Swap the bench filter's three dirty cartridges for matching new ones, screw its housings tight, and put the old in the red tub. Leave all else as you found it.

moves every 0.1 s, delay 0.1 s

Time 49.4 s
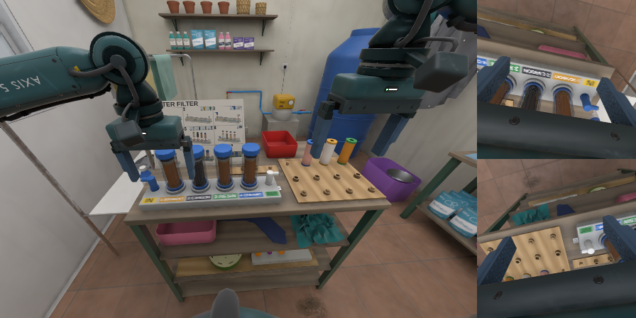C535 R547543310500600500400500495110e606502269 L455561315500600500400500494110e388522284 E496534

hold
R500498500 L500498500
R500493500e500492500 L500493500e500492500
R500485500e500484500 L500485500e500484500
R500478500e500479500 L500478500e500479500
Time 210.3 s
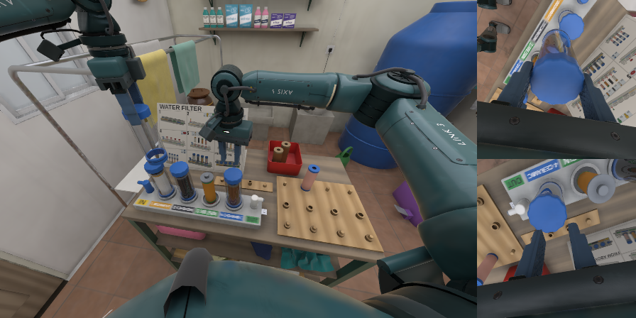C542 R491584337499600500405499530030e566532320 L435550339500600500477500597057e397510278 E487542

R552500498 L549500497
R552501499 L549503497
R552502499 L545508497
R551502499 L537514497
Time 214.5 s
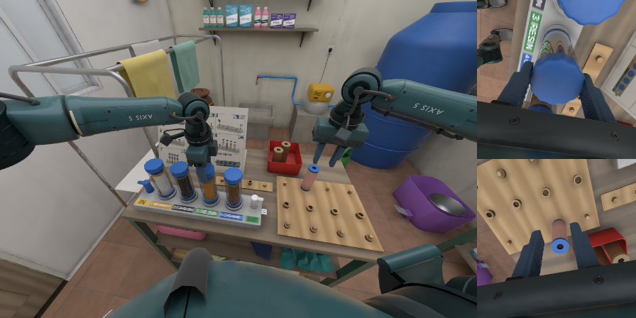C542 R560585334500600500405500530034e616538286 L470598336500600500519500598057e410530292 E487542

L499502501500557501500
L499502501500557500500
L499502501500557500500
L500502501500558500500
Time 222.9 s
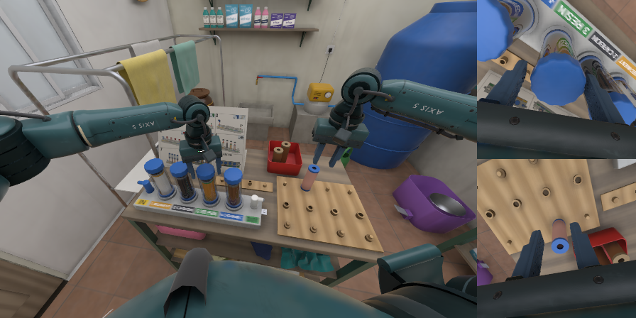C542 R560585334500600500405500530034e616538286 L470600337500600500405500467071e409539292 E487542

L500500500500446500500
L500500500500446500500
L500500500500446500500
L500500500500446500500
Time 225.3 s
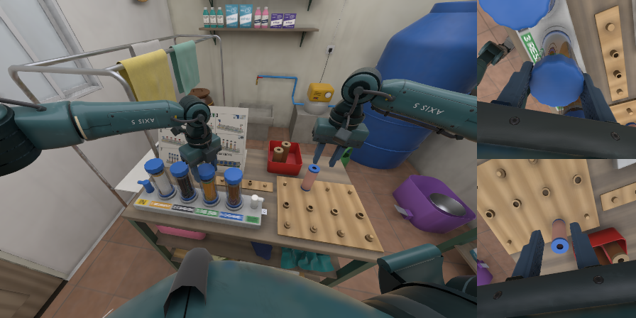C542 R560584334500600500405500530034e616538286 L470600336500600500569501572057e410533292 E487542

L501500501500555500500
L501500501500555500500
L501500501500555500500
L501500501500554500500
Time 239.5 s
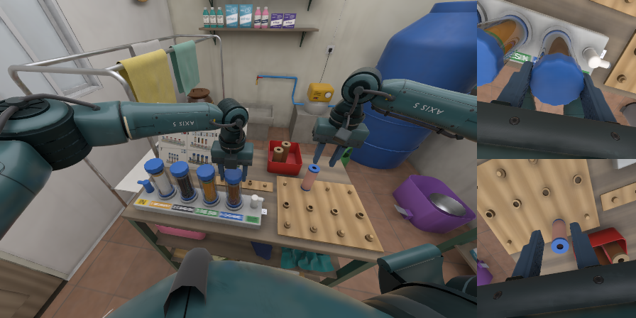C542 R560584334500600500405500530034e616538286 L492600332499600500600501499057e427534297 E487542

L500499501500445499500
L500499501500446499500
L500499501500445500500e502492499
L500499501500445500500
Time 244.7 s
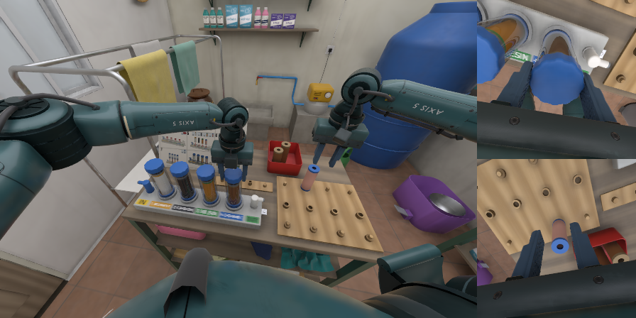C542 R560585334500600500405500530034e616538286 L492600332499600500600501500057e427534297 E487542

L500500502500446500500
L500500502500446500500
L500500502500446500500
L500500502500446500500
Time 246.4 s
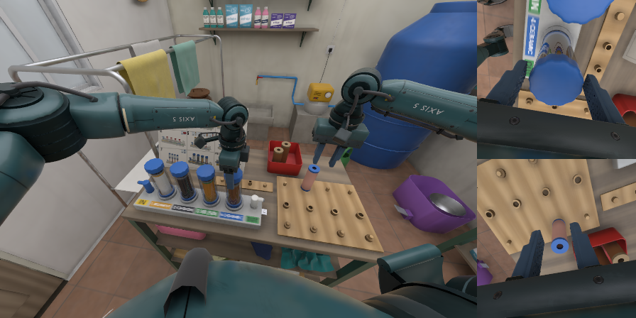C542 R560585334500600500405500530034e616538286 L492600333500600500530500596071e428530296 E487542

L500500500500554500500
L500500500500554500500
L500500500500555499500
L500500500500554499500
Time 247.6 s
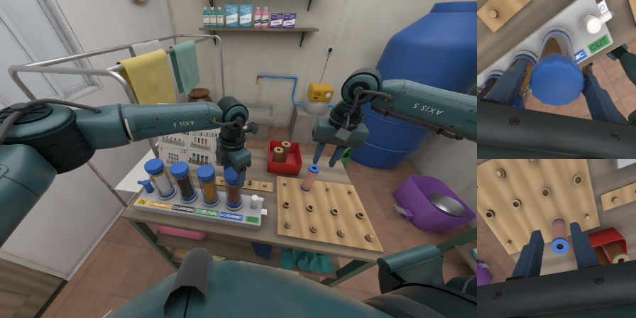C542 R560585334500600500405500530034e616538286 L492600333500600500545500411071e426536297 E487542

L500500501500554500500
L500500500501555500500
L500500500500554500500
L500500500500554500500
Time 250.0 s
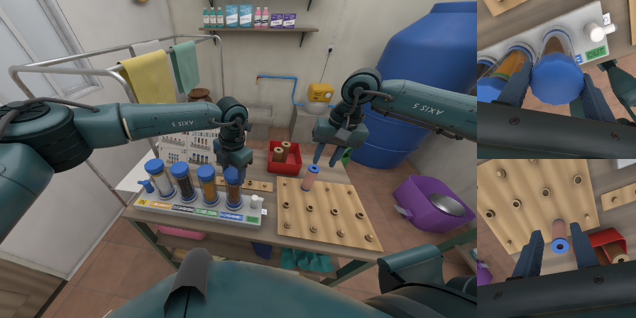C542 R560585334500600500405500530034e616538286 L492599332500600500578500437057e426535297 E487542

L501500501500446500500
L501500501500446500500
L500500502500446500500e501493499
L500500502500446500500
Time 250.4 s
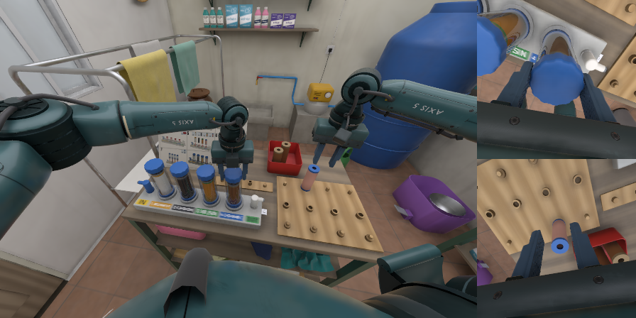C542 R560585334500600500405500530034e616538286 L492599332500600500599500511057e426534297 E487542

L500500502500446500500
L500500501500446500500
L500500501500446500500
L500500501500446500500
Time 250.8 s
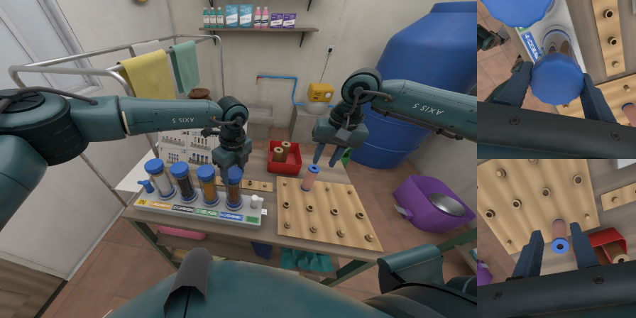C542 R560585334500600500405500530034e616538286 L492599332500600500563500578057e427531296 E487542

L500500501500445500500
L500500501500449500500
L500500501500469500500
L500500501500488500500
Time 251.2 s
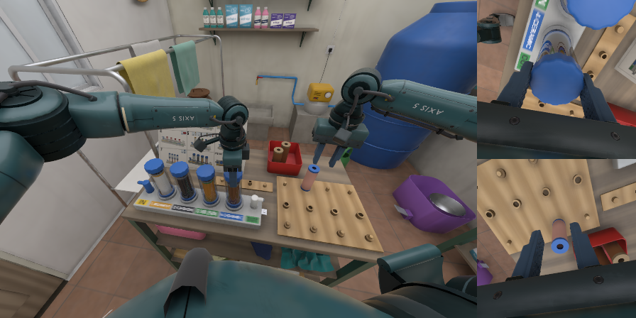C542 R560585334500600500405500530034e616538286 L492599333500600500494500600057e428529296 E487542

hold
hold
L500500500500522500514
L500500500500544500500
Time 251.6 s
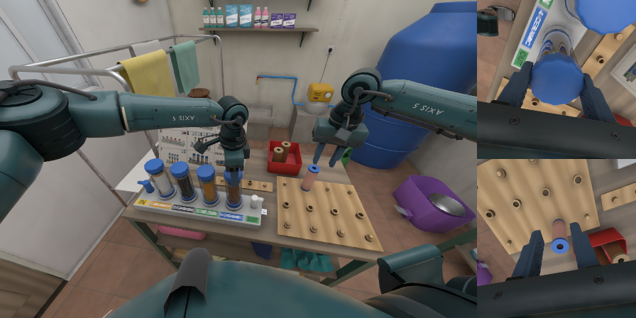C542 R560585334500600500405500530034e616538286 L492599333500600500489500599057e428529296 E487542

L500500500500555500500
L499500500500554500500
L499500500500554500500
L500500500500554500500
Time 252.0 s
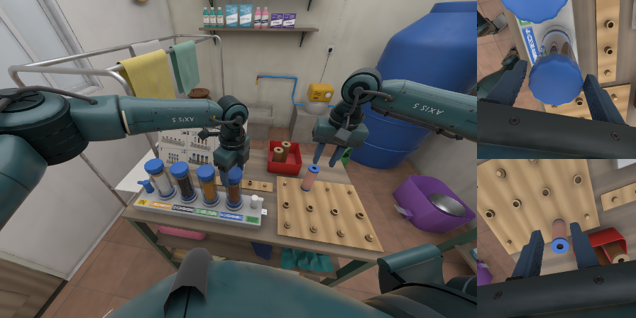C542 R560585334500600500405500530034e616538286 L492599333500600500556500583071e427531296 E487542

L500500500500554500500
L500500500500555500500
L500500500500555500500
L500500500500554500500
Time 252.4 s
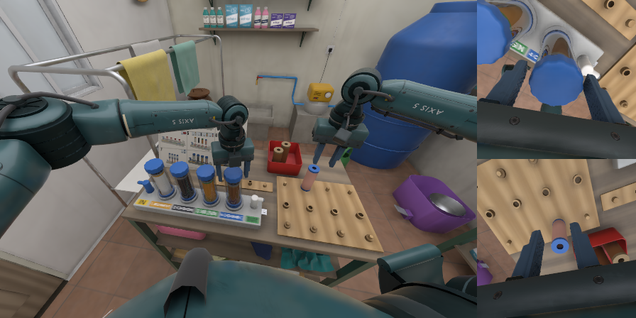C542 R560585334500600500405500530034e616538286 L492599333500600500600500508071e427534296 E487542

L500500500500554500500
L500500500500554500500
L500500500500555500500
L500500500500555500500
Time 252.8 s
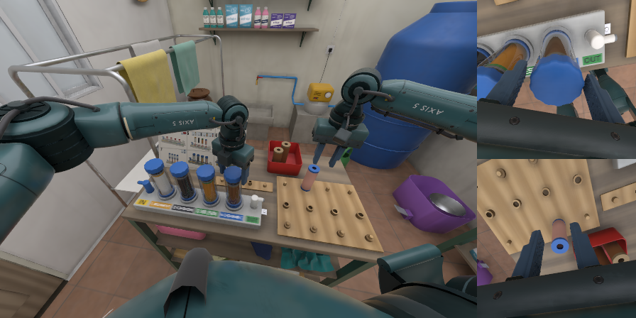C542 R560585334500600500405500530034e616538286 L492599333499600500576501435071e426535297 E487542

L500500500500554500500
L500500500500554500500
L500500500500554500500
L500500500500554500500
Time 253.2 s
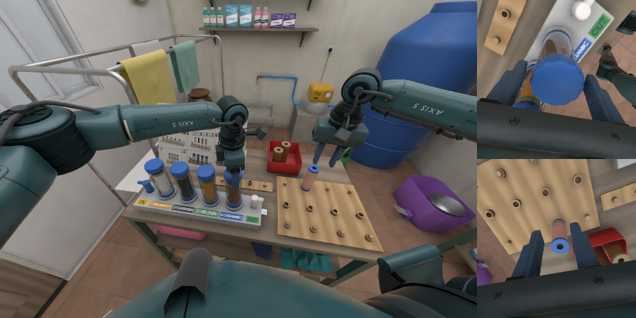C542 R560585334500600500405500530034e616538286 L492599333500600500507500400071e426537297 E487542

L500500500500554500500
L500500500500555500500
L500501500500554500500
L500501500499554500500
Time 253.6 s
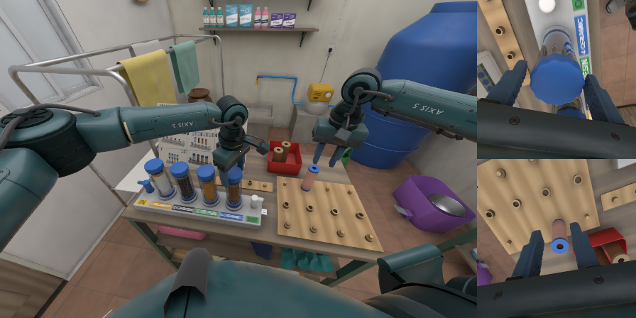C542 R560585334500600500405500530034e616538286 L492599333500600501442500419071e426538297 E487542

L500500500499554500500
L500499500500550500460
L500500500500532500460
L500500500500507500460
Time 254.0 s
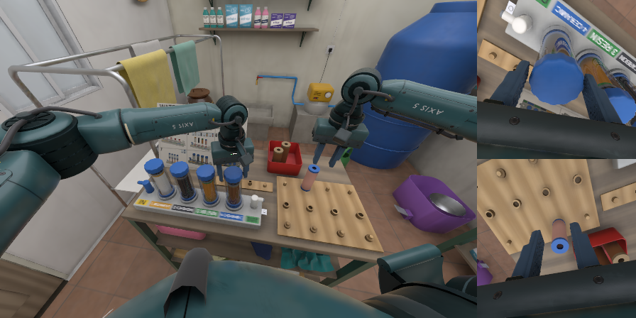C542 R560585334500600500405500530034e616538286 L492599333500600500402500482066e426539297 E487542

L500500500500479500460
L500500500500457500490e501494500
L500500500500448500490
L500500500500446500490
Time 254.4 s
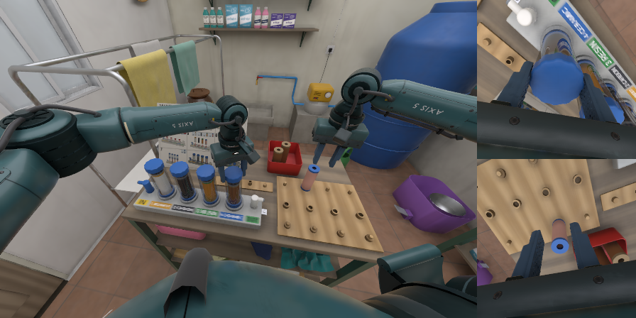C542 R560585334500600500405500530034e616538286 L492599333500600500412500453057e426538297 E487542

L500500500500446500500
L501500500500445500500
L501500500500445500500
L501500500500446500500
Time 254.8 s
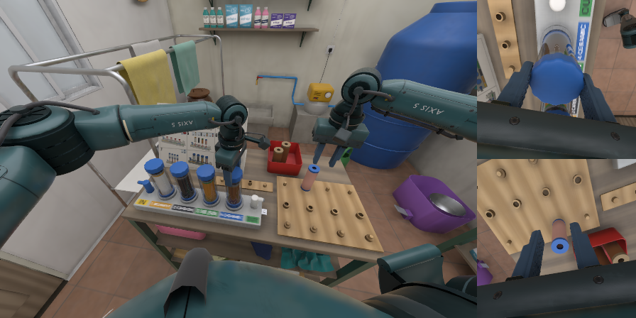C542 R560585334500600500405500530034e616538286 L492599333500600500471500404057e426537297 E487542

L501500500500446500500
L501500500500447500500
L501500500500446500500
L501500500500446500500
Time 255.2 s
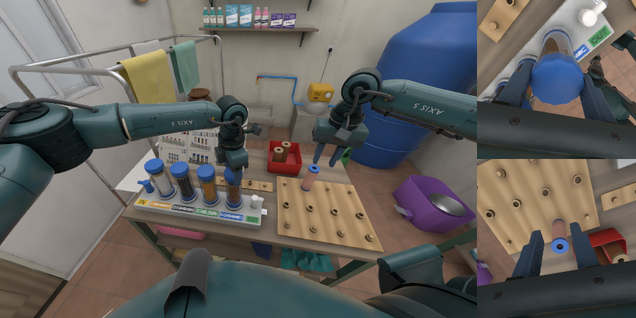C542 R560585334500600500405500530034e616538286 L492599332500600500547500412057e426536297 E487542

L501500501500445500500
L501500501500446500500
L501500501500446500500
L500500501500447500500
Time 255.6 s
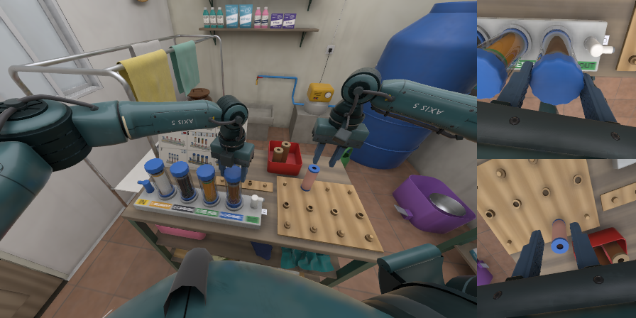C542 R560585334500600500405500530034e616538286 L492599332500600500593500463057e426535297 E487542

L500499501500446500500e501492499
L500499501500445500500
L500498501500445500500
L500498501500446500500
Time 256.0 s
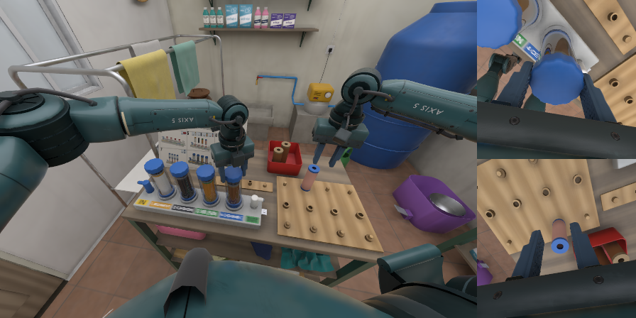C542 R560585334500600500405500530034e616538286 L492599332500600500588500548057e427532296 E487542

L500497501500446500500
L500497500500445500500
L500498500500446500500
L500498499500450500500
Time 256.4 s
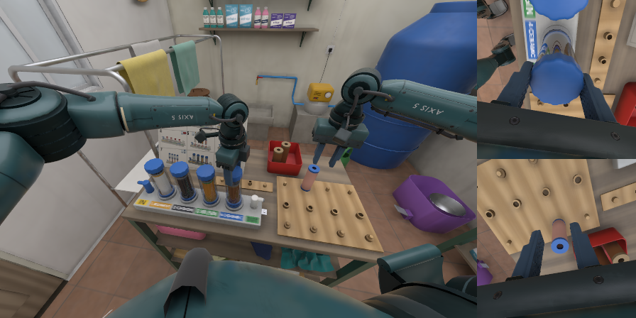C542 R560585334500600500405500530034e616538286 L492598333500600500537500593057e427530296 E487542

L500498500500469500500
L500499500500488500500
L500500500
hold
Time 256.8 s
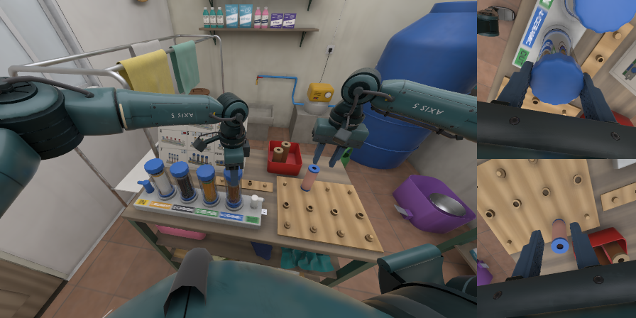C542 R560585334500600500405500530034e616538286 L492597333500600500489500599057e428528296 E487542

L500497500
L500484500
L500468500
L500454500
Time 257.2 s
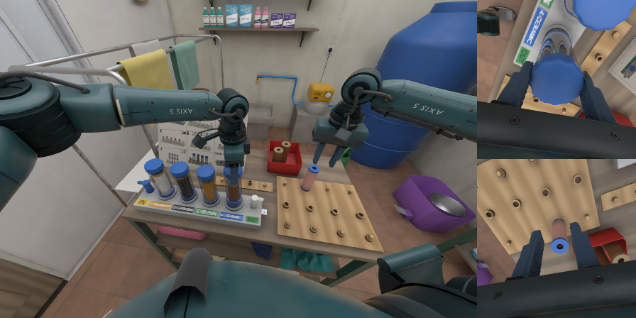C542 R560585334500600500405500530034e616538285 L492593332500600500489500599057e428527295 E487542

R498500500 L500446499
R486500500 L500443499
R471501499 L499444500
R458502498 L496453500
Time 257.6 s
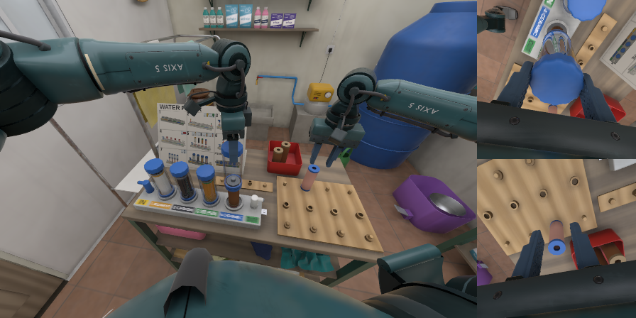C542 R556585334500600500405500530034e615538287 L492571332500600500489500599057e428517293 E487542

R451503498e474493531 L490462501
R448502498e470492532 L474471502
R448502498e465493532 L457479503
R448502497 L448487503
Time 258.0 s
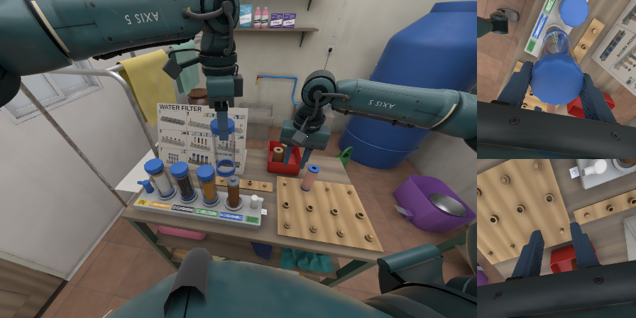C542 R538586334500600500405500530034e604536300 L486556333500600500489500599057e425509289 E487542

R447502497 L445491504
R448502498 L444495504
R448503498 L443497504
R448503498 L443499504
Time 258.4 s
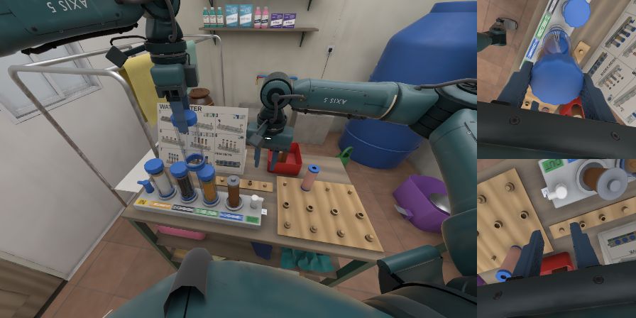C542 R514587333500600500405500530034e587534312 L461552335500600500489500599057e409509284 E487542

R449502498e453497517 L445499504
R458502498e462495511 L453500503
R469501498501500500500e470497507 L465500503500500500500
R484500499 L481500501
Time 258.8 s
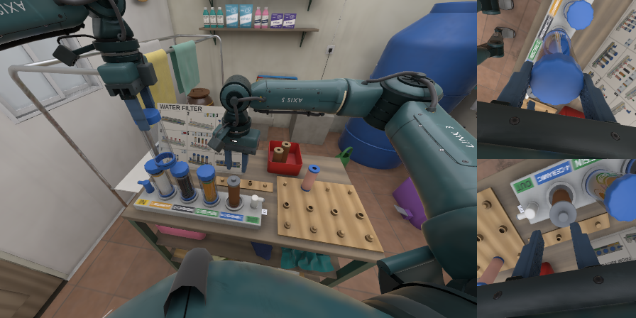C542 R495588333500600500405500530034e569533320 L440552337500600500489500599057e397511278 E487542

R495500500
hold
hold
R503509502
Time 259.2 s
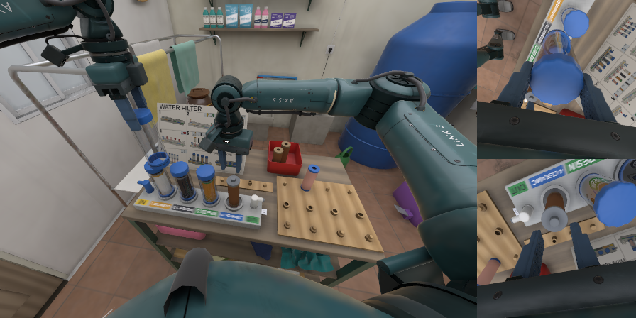C542 R492588333500600500405500530034e564533320 L436552337500600500489500599057e394512276 E487542

R505519503
R504526503
R502526501
R500520500
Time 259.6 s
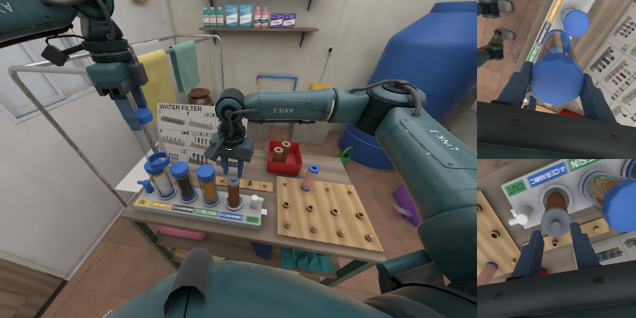C542 R493596333500600500405500530034e566536321 L437552337500600500489500599057e394512276 E487542

R500512500
R500506500
hold
hold
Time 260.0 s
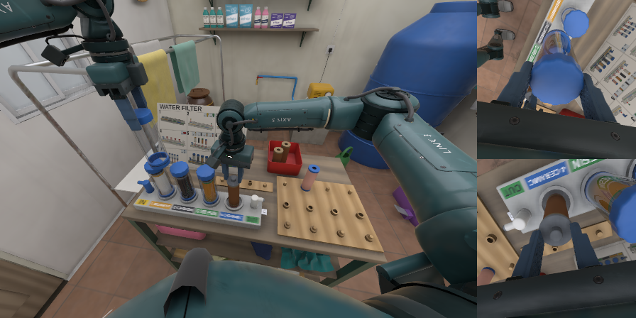C542 R493601333500600500405500530034e566540321 L437552337500600500489500599057e394512276 E487542

R500500500500500500466
hold
hold
hold
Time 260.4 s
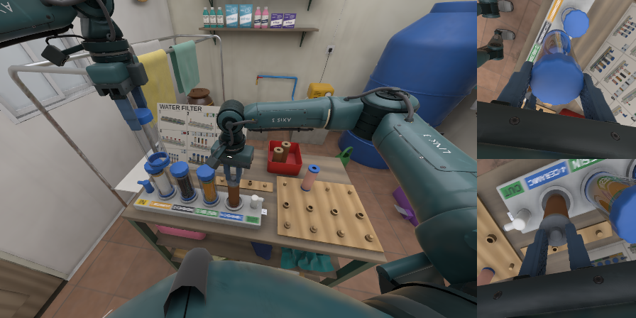C542 R493601333500600500405500530019e566540321 L437552337500600500489500599057e394512276 E487542

hold
hold
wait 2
R500487500
R501476500
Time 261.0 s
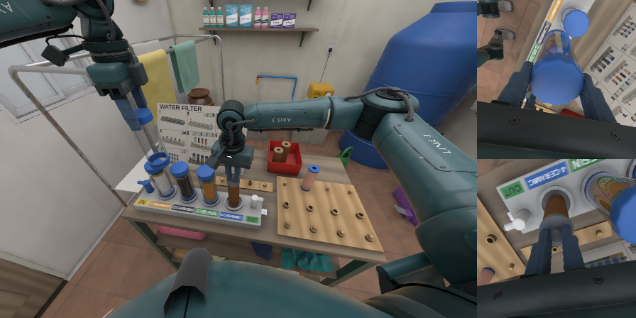C542 R493600333500600500405500530014e566540321 L437552337500600500489500599057e394512276 E487542

R506476501
R513486501
R525499503
R536511505
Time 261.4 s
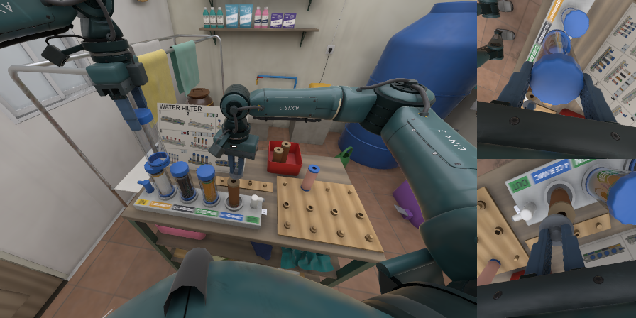C542 R497592334500600501405500530014e568536320 L437552337500600500489500599057e394512276 E487542

R542520505
R544524505499500500500
R543525506e537510483
R543527506e534508482
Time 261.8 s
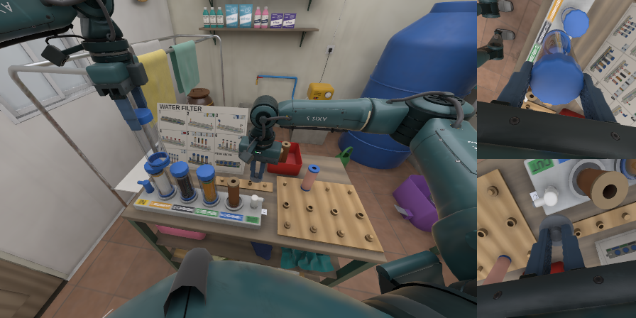C542 R515600336500600500405500530014e583540315 L437552337500600500489500599057e394512276 E487542

R541527505
R541528505
R541528505
R541527505
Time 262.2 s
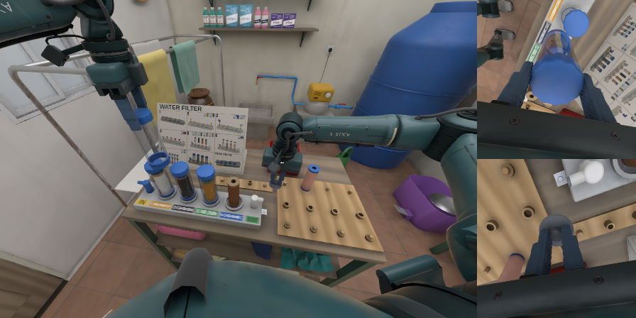C542 R532612338500600500405500530014e596544307 L437552337500600500489500599057e394512276 E487542

R533522504
R525517504
R514509502501500500500
hold
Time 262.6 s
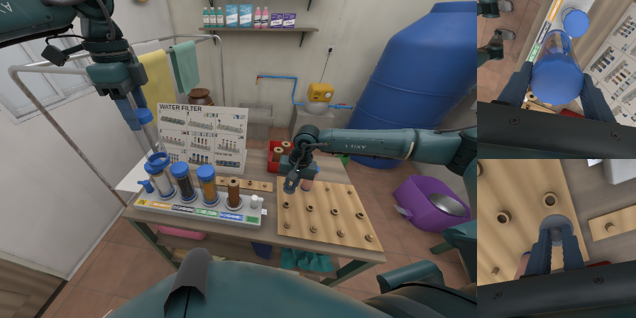C542 R545621339500600500405500530014e604547300 L437552337500600500489500599057e394512276 E487542

hold
R499500500
hold
hold
R497508491
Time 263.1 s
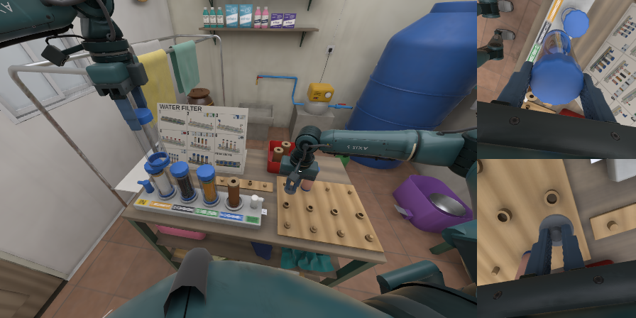C542 R546621339500600500405500530014e605547299 L437552337500600500489500599057e394512276 E487542

R495515483
R496519483
R497517489
R498517494499500501500
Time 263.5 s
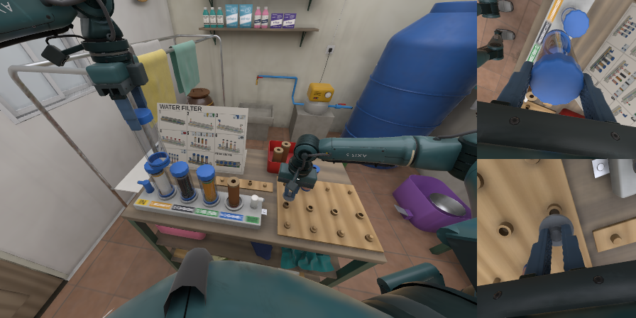C542 R544626334500600501405500530014e605549299 L437552337500600500489500599057e394512276 E487542

R499516498
R500515500
R500513500
R500508500e498500502
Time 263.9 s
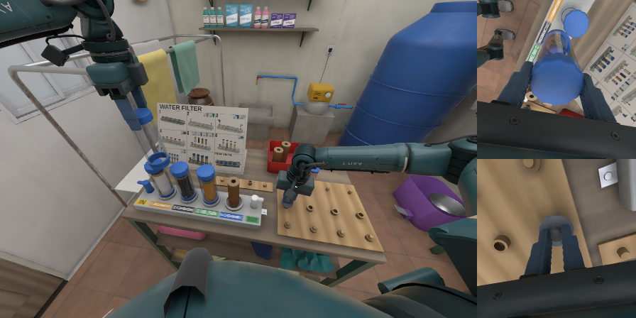C542 R544632333499600500405500530014e604552299 L437552337500600500489500599057e394512276 E487542

hold
L500500501
hold
R500502500500500500516
